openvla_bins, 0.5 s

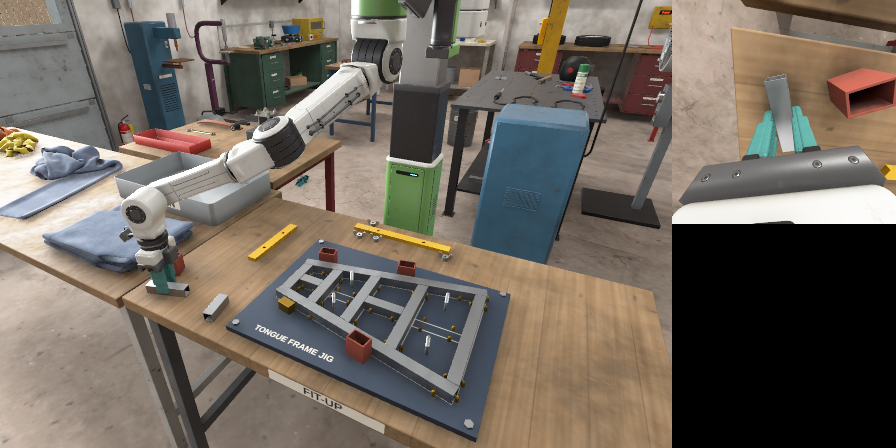R -437 156 1001, 2 87 50, 18 -49 85, 25. Base. Camera 658, -1 -87 -50

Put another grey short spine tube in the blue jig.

130 106 114 128 128 128 1 128 128 128
